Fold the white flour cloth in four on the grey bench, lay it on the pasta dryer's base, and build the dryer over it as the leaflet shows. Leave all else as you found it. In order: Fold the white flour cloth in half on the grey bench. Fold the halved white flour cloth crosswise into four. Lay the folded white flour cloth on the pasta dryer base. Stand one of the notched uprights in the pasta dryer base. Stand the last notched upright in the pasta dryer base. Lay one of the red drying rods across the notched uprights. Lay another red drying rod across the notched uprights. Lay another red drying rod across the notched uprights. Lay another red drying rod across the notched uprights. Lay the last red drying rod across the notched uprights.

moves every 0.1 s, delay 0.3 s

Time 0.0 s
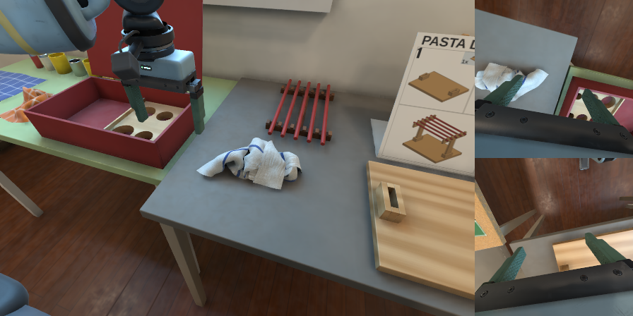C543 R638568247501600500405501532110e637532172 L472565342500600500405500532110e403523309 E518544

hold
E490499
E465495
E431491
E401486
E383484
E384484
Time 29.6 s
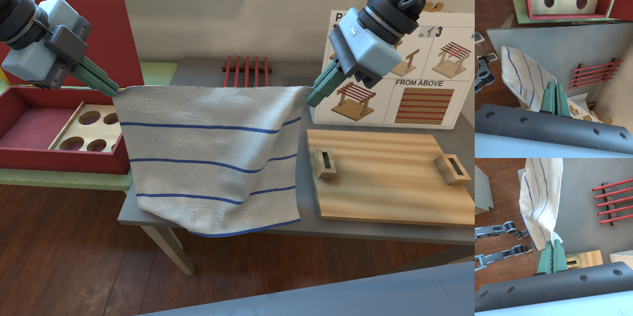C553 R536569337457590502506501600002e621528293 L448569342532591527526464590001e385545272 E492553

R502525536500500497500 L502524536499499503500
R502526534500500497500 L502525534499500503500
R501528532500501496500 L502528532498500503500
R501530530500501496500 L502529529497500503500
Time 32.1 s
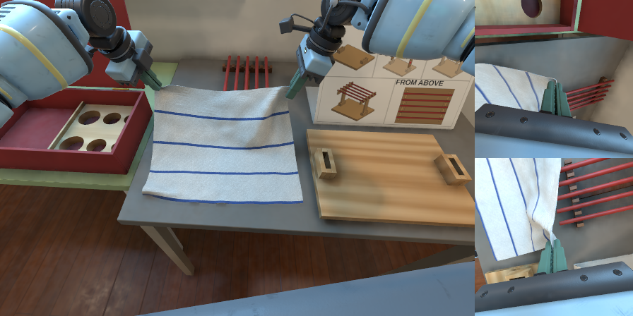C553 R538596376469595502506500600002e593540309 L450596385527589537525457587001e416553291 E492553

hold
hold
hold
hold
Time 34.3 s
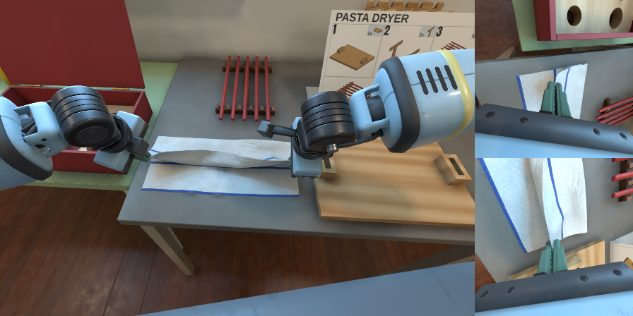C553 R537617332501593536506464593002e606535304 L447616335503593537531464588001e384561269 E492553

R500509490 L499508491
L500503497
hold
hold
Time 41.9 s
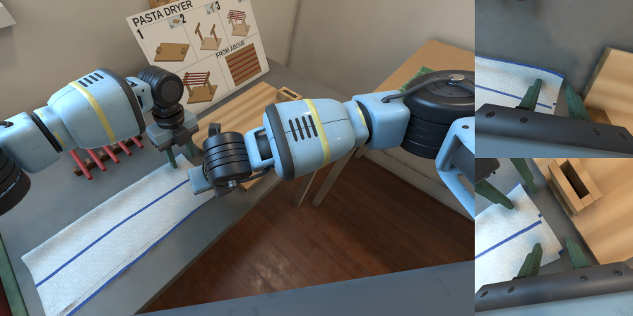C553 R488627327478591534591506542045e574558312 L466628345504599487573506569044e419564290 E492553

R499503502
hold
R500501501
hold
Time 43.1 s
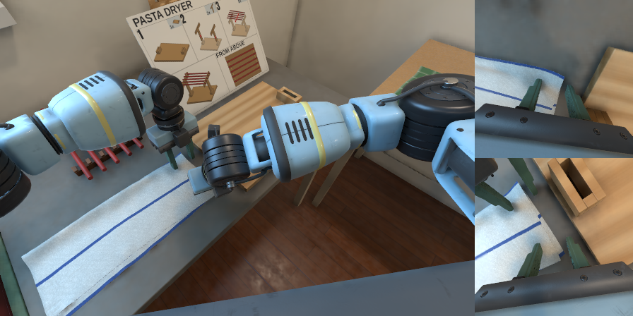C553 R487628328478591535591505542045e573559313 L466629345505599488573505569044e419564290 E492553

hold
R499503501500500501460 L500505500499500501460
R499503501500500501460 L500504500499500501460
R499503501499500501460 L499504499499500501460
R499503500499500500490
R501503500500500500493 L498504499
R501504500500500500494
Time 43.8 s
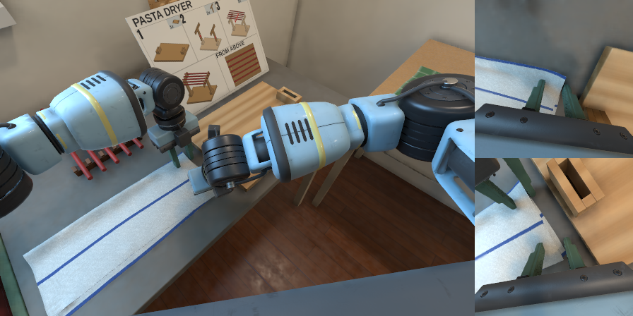C553 R487628328478591535591506542022e573559312 L467629345504599488573506569018e419564290 E492553

R500504501499500500492
R501505500499500499495
hold
hold
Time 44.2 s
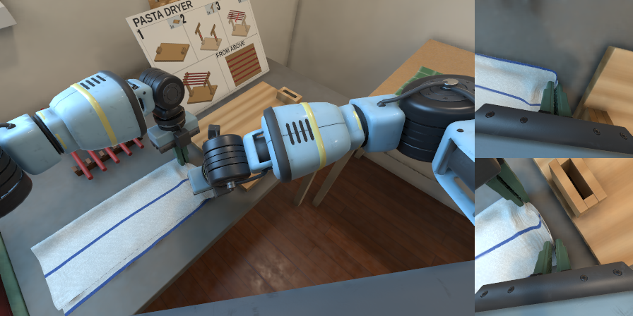C553 R487628328477591535591506542006e573559313 L467629344504599487573506569003e419564290 E492553

R501505500
L499504501
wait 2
R502490501 L500489500
R503475502 L501474501
R506466507500496500500 L505465506502500498500
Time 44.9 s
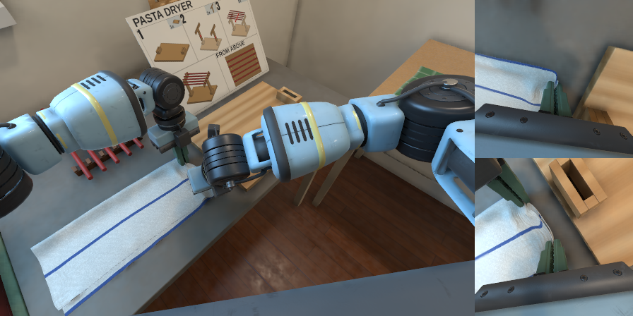C553 R487628329477591535590506542003e573559313 L467629345504599487573506569003e419564290 E492553

R510466511501491500500 L511465509504500496500
R514465515502486501500e527476498 L516465514506499494500
R517465518502483501500e530475496 L519466517506499493500
R518466519502482501500e531478494 L520466519507499493500
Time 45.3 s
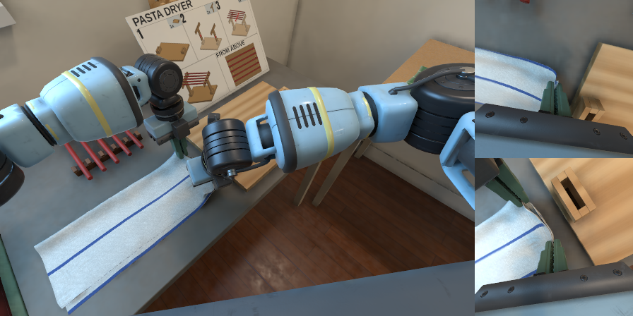C553 R489618330476591534589506546003e578552313 L468618346506599489573503569003e418559291 E492553

R518468518502483501500 L519467519507500493500
R517470517501490502500 L518470516506500494500
R516471516500496503500 L516472515505499495500
R513475514500499503500 L514475514505499496500
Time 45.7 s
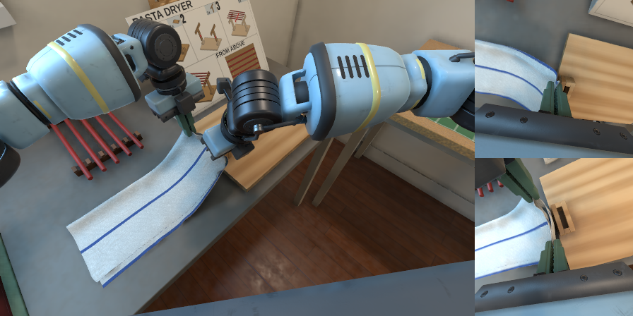C553 R496603338467590530575505566003e591543310 L476603353516599498572490569003e422553293 E492553

R511479512500500503500 L512479511504500496500
R507488507 L507488507
L502496502501500499500
Le497496500
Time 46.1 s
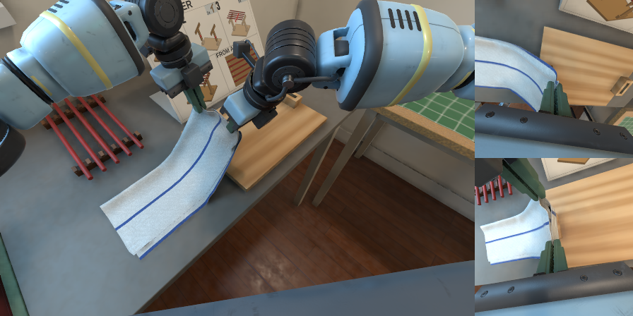C553 R502591344462588528570508571003e598539308 L483591359523597506570480568003e426548294 E492553

hold
L500500500
hold
R500500500
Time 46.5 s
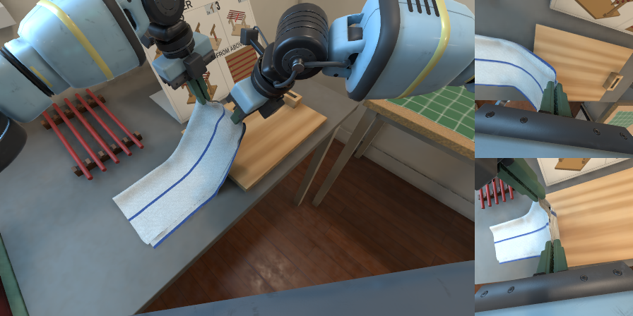C553 R504589345461588528570509571003e599539308 L484589360524597507570478568003e426547294 E492553

hold
R497501497501500500500 L498502498
R487506487502500500500 L491506490501499499500
R477510477503500501500e487500505 L482511482502499497500
R468513469503500502500 L472513474503499496500
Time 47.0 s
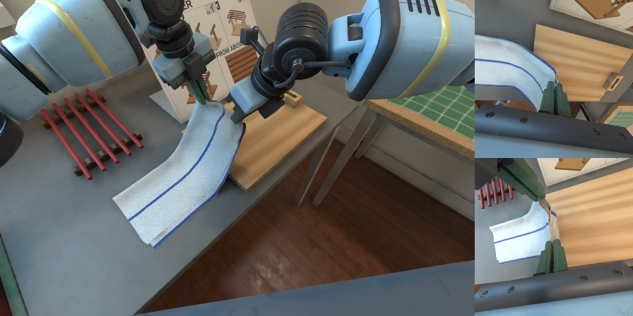C553 R503589345461588528570509570003e598539308 L484589360524597507570478568003e426547294 E492553

R465513465503499503500 L468514468503499495500
R465515464502499503500 L466515466504500495500
R466515466501500504500 L466516466504500495500
R467519468501500503500e468514506 L468519468503500495500
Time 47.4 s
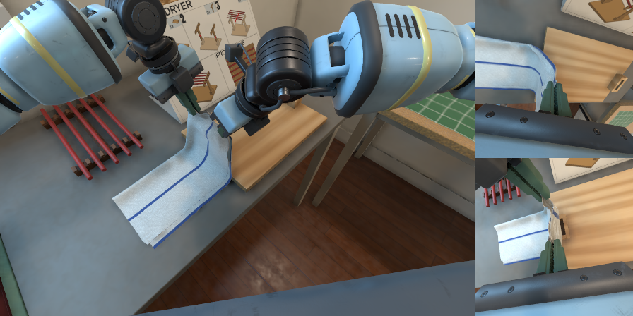C553 R493593335459586532570507571003e590541311 L475593351528595511568472568003e406554287 E492553

R470523471501499502500e468515504 L470523470502500497500
R472526472500499502500e467519502 L471527472502500498500
R474527474500500502500 L473528473501500498500
R476525477 L476526476501500499500
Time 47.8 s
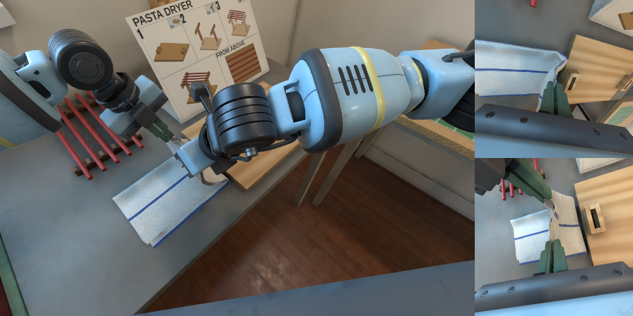C553 R478601320455583534569509572003e576547313 L461601337534592517565464567003e387560272 E492553

R478524479 L478524479501500499500
R482522482 L482522482
R484521484 L484521484e488501481
R487518486 L486518486
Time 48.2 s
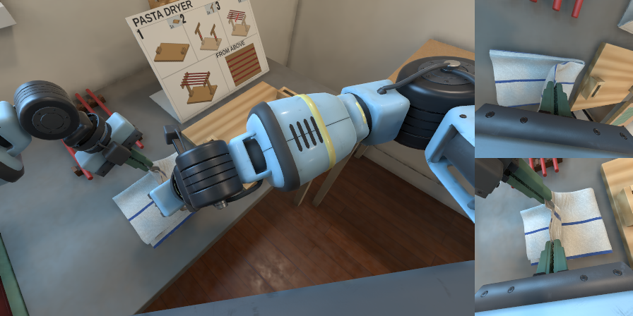C553 R467612310454582534569510572003e564557313 L450613326536591519564461566003e376565258 E492553

R490514490e487507497 L489514490
R494507495e492502498 L494508494
hold
R501500500
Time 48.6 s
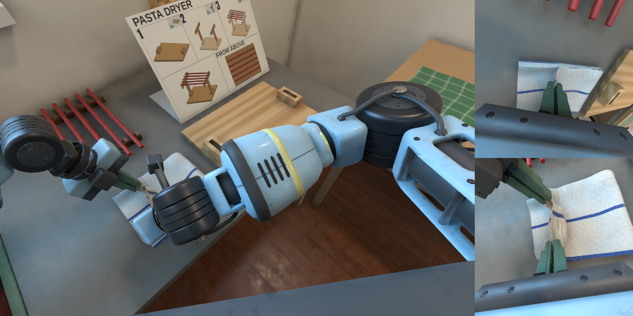C553 R460621303454582534569510572003e556562311 L443621319536591519564461566003e372565251 E492553

hold
hold
R500500500500500500537 L500500500500500500537
hold
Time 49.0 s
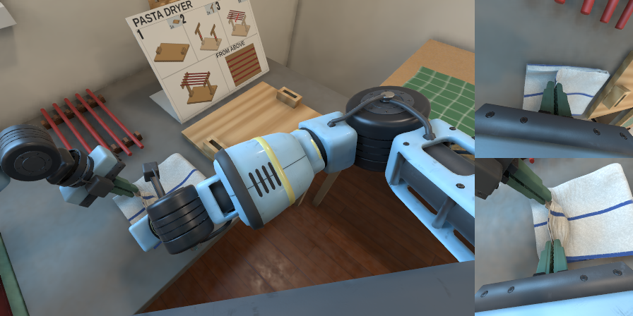C553 R459622302453582534569510572003e555563311 L442623318536591519564461566003e372566250 E492553

hold
hold
hold
hold
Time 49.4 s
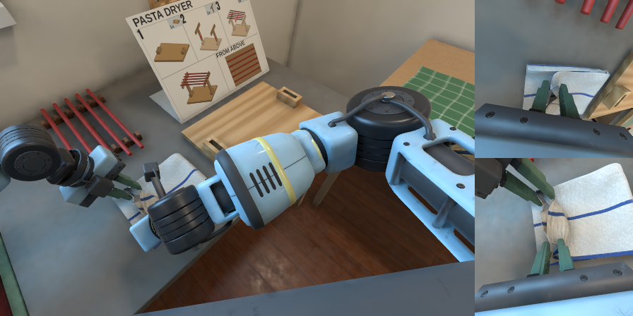C553 R460622302453582534569510572030e555563311 L442623318536591519564461566035e372566250 E492553

hold
R493495494 L493494494
R485487486 L485487486
R485472485 L484473486
R492459491e489476502 L491459492
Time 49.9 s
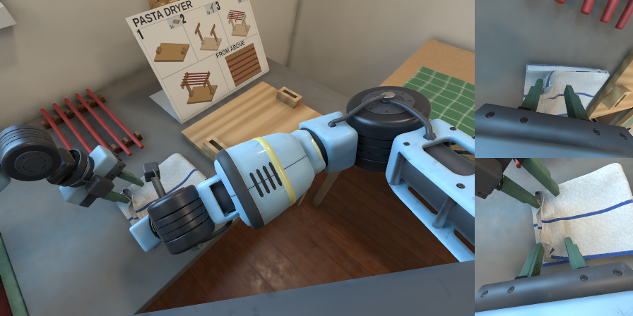C553 R459622302454582534569510572040e554563310 L442622318536591519564461566040e371565249 E492553

R506461505499500499500 L506460506497500503500
R520474518498500497500 L520474520493501507500
R529489528497500496500 L529489530491501509500
R533500532497500495500 L532500534490501510500
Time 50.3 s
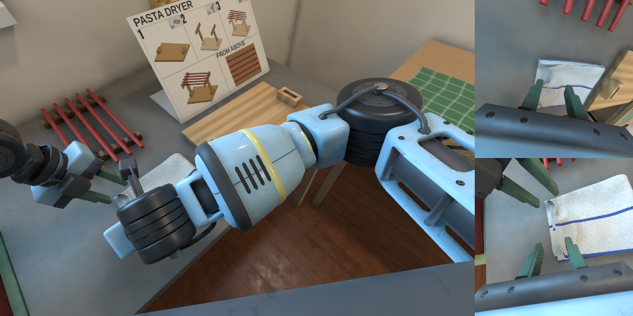C553 R455608298453582534569510572040e551554312 L437609314536591519564461566040e369559247 E492553

R535507532497500495500e536494503 L533506534490501511500e549496557
R535507532497500495500 L534507534490501511500e554493552
R534507531497500495500 L533506534491501511500
R532507530497501495500 L531506532491501510500
